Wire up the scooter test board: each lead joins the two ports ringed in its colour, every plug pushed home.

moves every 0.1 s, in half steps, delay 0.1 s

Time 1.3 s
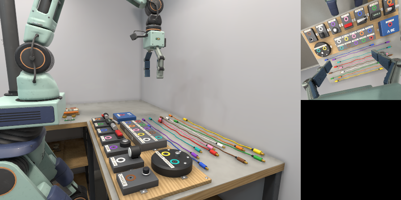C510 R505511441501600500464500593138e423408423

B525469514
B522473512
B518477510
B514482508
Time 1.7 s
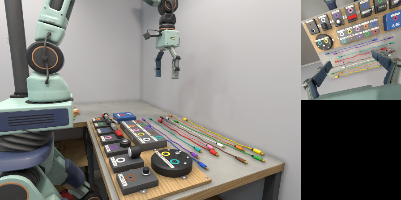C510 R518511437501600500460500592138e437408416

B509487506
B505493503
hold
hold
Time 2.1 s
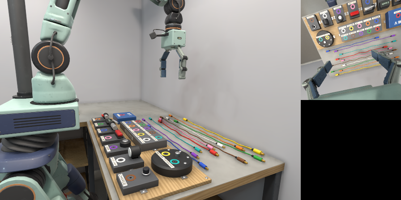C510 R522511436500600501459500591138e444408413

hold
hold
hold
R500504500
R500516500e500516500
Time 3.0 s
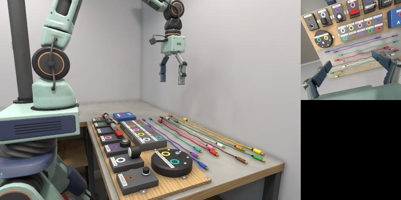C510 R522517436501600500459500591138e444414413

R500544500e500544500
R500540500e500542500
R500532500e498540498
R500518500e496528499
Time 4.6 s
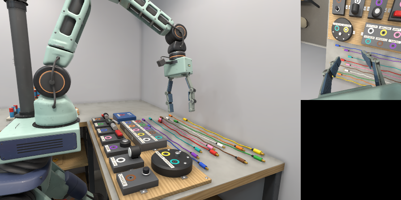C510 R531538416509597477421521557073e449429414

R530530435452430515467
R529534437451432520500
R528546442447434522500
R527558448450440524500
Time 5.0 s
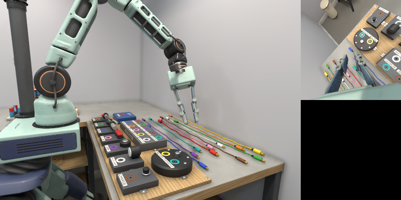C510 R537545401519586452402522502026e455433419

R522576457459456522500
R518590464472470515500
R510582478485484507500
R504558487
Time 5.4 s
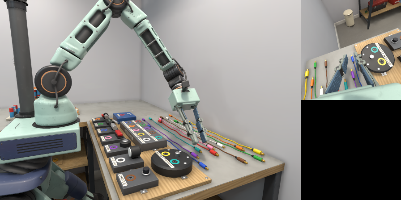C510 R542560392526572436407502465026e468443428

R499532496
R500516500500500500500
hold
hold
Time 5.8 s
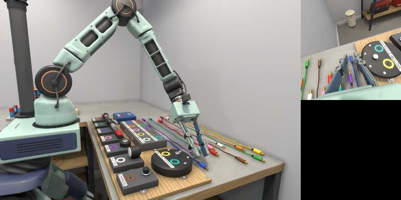C510 R543569390527571435407500462026e473448431

hold
R502512500502496500494
R502524500502492500500
R502528500
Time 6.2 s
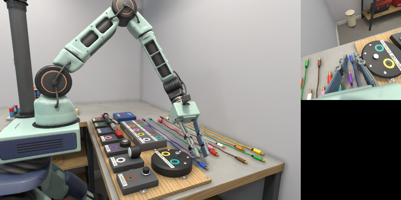C510 R543570390527571435408501462024e474449431

R500526500500496498500
R500522500
R500514500
R500506500
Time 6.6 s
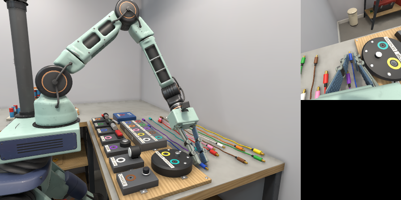C510 R543576390530571436409501458020e476452434

R500502500
hold
hold
R500502500
R500504500
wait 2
R500504500502500500480
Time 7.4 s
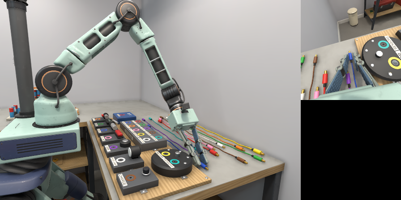C510 R543576390530571436409501458020e476452434

hold
hold
R502504502
hold
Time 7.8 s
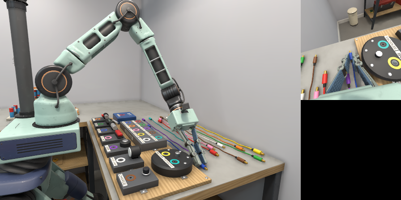C510 R543576390530571436409502459011e476452434

hold
hold
hold
R502478502
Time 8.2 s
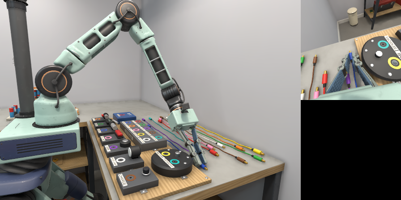C510 R543576390530571436409502459011e476452434

R499450506
R482422522505500505500
R465412541510500508500
R447424563521498516500
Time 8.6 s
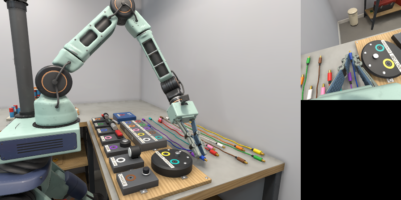C510 R542567392530572438409501458011e470445430

R432444580532498527500
R426462583541496533500
R429472587550494537500
R427474589557494540500
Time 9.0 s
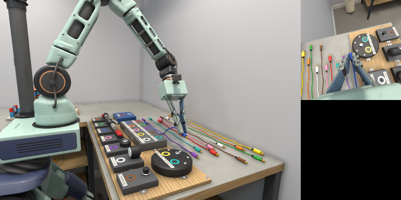C510 R528554407518588455411496456011e455433418

R428474591558494540500
R426476592558492538500
R426478592560492535500
R426478592562492535500
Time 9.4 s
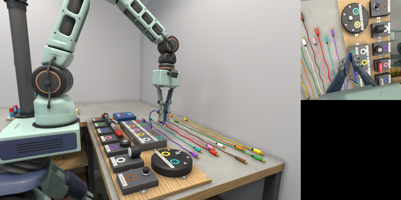C510 R512548426493600494415491448011e449429408

R426478592562494535500
R424480594559494533500
R423482596557494530500
R421488597547496524500
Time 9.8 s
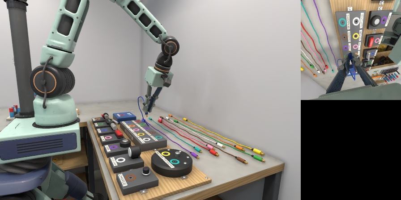C510 R496543445468589534420495440011e450429404

R422500592534498518500
R432536580520498510500
R447568563509498506500
R467572539
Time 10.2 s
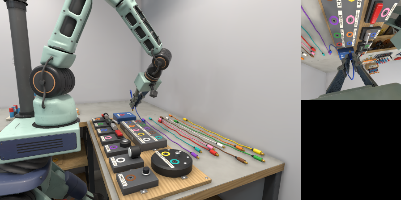C510 R480545465456572554423500437011e455431404

R483558519
R493536507
R498518502
hold
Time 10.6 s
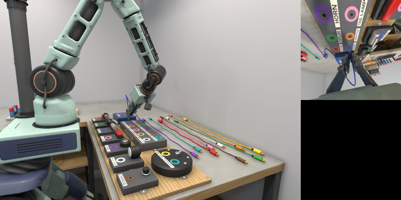C510 R475557470455571555423500436011e464436405

hold
hold
R500510498
R500518498
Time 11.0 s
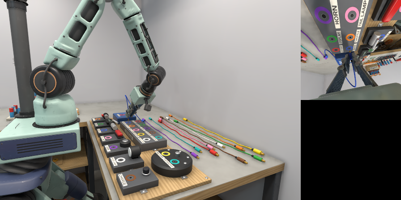C510 R475558471455571555423500436011e465436405

R500518498
R500514498
R500512500
R498514500
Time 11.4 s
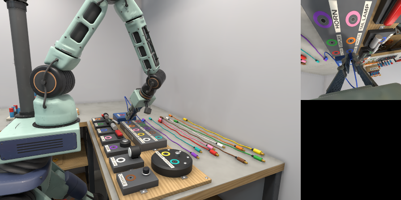C510 R475562470455571555423500436011e468438405

hold
hold
R498516500
R500524500
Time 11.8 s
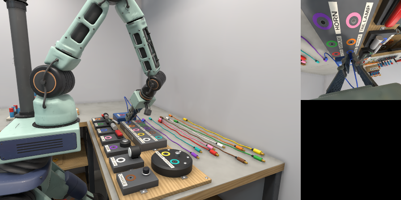C510 R475562470455570555423500437011e469439405

R500526500e514512508
R498524500e510508510
hold
hold
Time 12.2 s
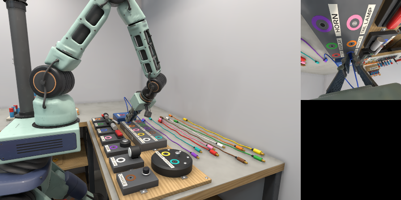C510 R475564470454569556423501436011e471440405

hold
R500510500
R498502500
R498500500
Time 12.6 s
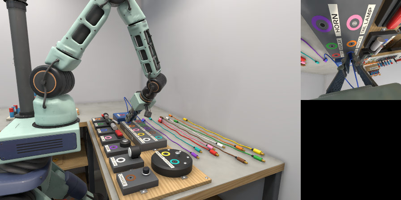C510 R475564470454569556423500437011e471440405

hold
R500500500
hold
R500500500500500500515
hold
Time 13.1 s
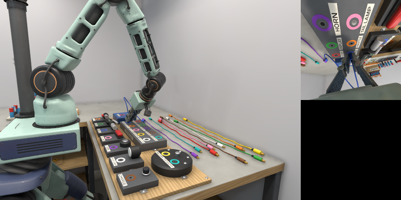C510 R475564470455571555423500437011e469439406

hold
hold
R502496498
R512480486
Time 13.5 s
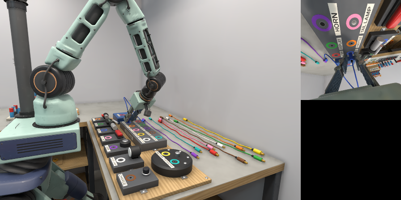C510 R475564470455571555423500437026e469439406

R527460470498502500500
R544438463495510505500
R553426468488522514500
R541446500477542529500
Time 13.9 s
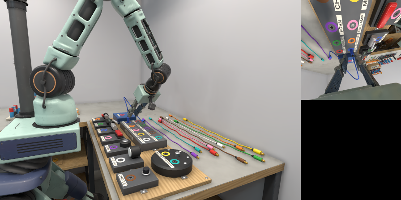C510 R482553464457571555419497441026e464436404

R521478535469560541500
R509496549466570547500
R504498544466572547500
R504498540467572549500
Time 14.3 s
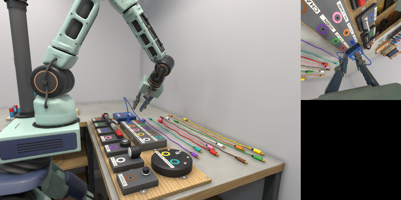C510 R486548470460571558409461485026e460433407

R502500540469570549500
R502500542469574551500
R502498544471572548500
R504498544473572550500
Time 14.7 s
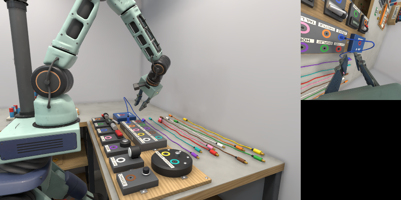C510 R486548479466572560436435541026e458433411

R506498544475572552500
R506498544475572552500
R506498544477570551500
R508500543478572553500
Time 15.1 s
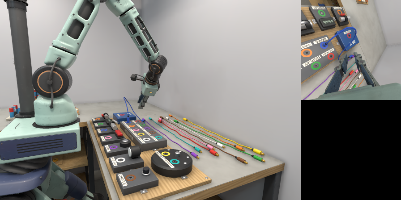C510 R488547489471572563494433574026e456433415

R508502543480572553500
R510506543481572552500
R508510541482570554500
R507520539484570556500
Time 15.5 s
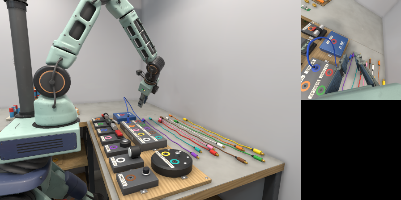C510 R489548498477571566557455569026e456433420

R507532537484570554500
R505554536485566552500
R500570535490554543500
R499574527495534525500
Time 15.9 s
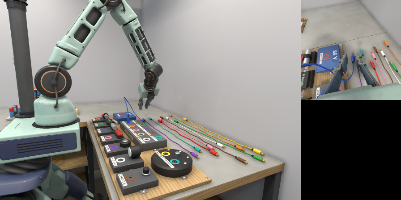C510 R490557507481571568594492534026e460437426

R499562516500512508500
R499538506500502500500
R500518500
hold
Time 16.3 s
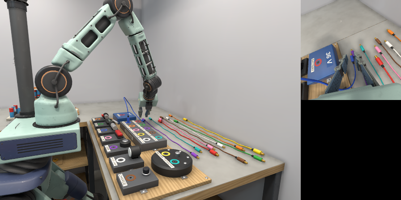C510 R490568510483570569597500524026e468444431

R500502500
hold
hold
R500502490500498500492
R502506479
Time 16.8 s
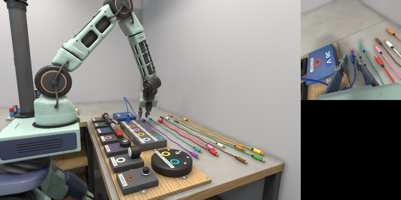C510 R490569510483571569597499524026e469444431

R504512467500496500500
R505516460500494500500
R505520462500494502500
R505518473500496502500
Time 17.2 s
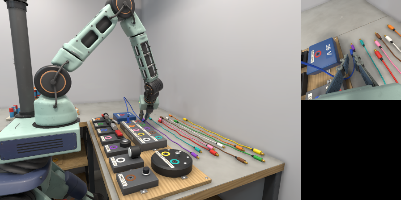C510 R491572503481570568596499528018e471445429

R502518487
R499516496
R500512500
R500508500
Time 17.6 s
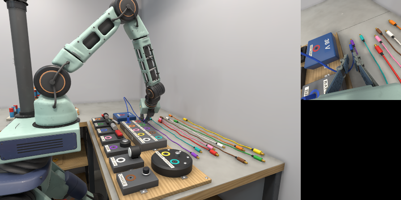C510 R492575500479570568596500529018e474448429

hold
hold
R505500503500500500510
R510500508
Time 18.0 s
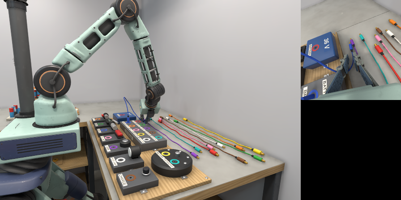C510 R492576500480570568596500529018e475448429

R511500514
R508500519500498498500
R501500524
R493500528500500500500
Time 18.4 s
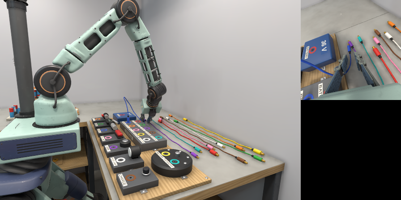C510 R494576503479570568596499530028e475449430

R489500527e491502518
R490500522
R490500520
R493502516
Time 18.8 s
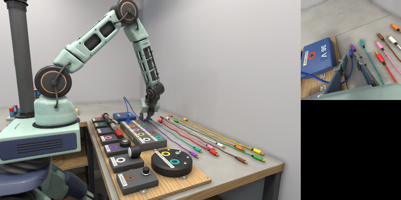C510 R491576508479570568596500529028e474450433

R496502509
R497504507
hold
hold
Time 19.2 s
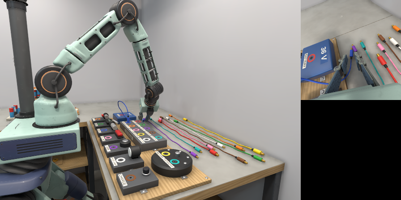C510 R491576510480570568596499529028e473450434

hold
hold
hold
hold
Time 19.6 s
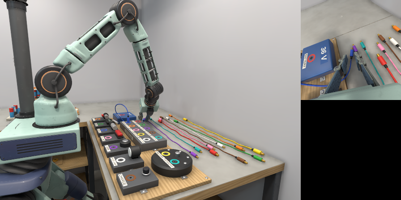C510 R491576510480570568596499529028e473450434

hold
hold
R499502504500506500490
R497500507500514500490
R498498511500522500493
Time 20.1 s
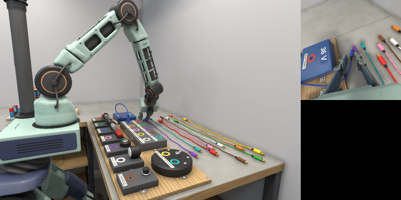C510 R491576510481570569596499528027e473450434

R498498511500526500500
R498500511500528500500
R498502509500526500500
R499502504500518500500
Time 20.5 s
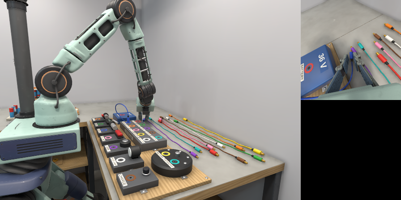C510 R490576513494570571600500509020e471447434

R500504502
hold
hold
R500504500500500500490
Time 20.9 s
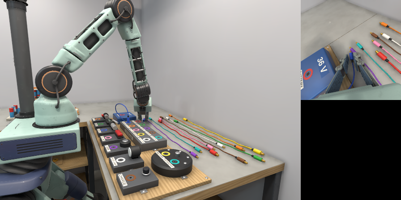C510 R490576513499570571600500502020e469447435

R500504500500500500490
R500504500498500500491
R500502500498500500488
hold
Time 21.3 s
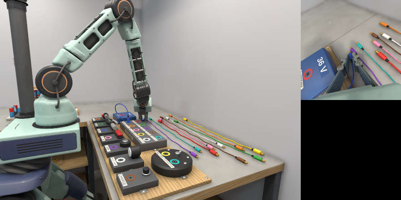C510 R490576513499570571600500501012e469447435

hold
hold
hold
hold
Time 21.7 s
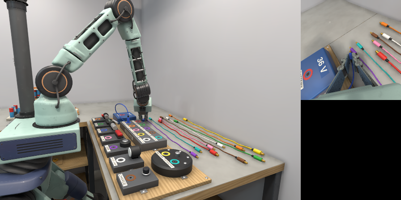C510 R490576513499570571600500501011e469447435

hold
R500476500
R502444498498500498500
R501410485492498491500
R498400470485494485500
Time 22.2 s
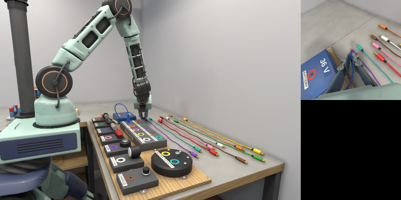C510 R490570513500571571600499501011e465443432

R488420458477488478500
R474454450470486473500
R470470449468486473500
R469476453469486475500
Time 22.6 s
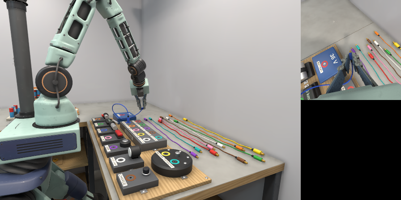C510 R487554505507580559598484510011e445430422

R470484461469488477500
R470490469472488481500
R468492471472488483500
R468492470472488483500
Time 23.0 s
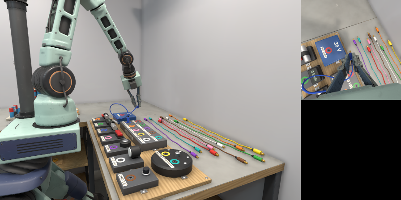C510 R480550496517589542593471523011e430425418

R463492466468486480500
R460490463465484478500
R460488463463484478500
R449488457455480478500
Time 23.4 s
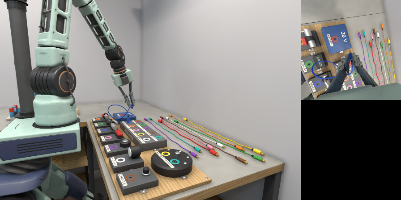C510 R472548489527593524585465540011e423424415

R433490446440476475500
R423488439432474474500
R417490437428472477500
R412494431429474481500
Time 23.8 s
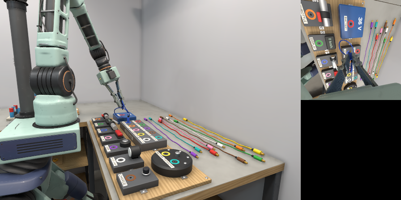C510 R459545478543590493570472566011e419424418

R406498424434480486500
R424522423448486492500
R464558428469494498500
R496576446486500501500
